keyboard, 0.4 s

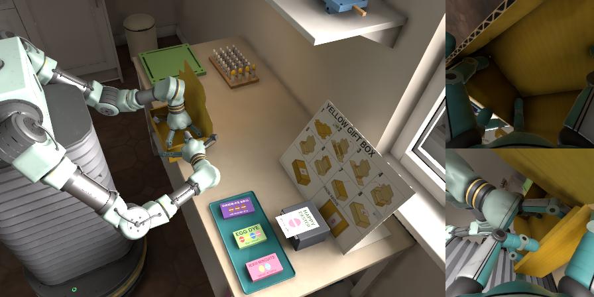R -129 932 916, -40 7 91, 3 100 -6, 142, tips 0 24 113, 97 57 127, -99 58 125. L -137 1010 930, 11 96 -24, -40 26 88, 140, tips 0 108 128, 55 -33 143, -53 -33 144. Base. Camera 1036, 1 74 67, 100 -2 0

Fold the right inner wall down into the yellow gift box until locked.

R> r2 thumb 0 1 0 index 1 2 -1 middle -1 2 -2 L> z2 thumb 0 2 0 index -1 -1 2
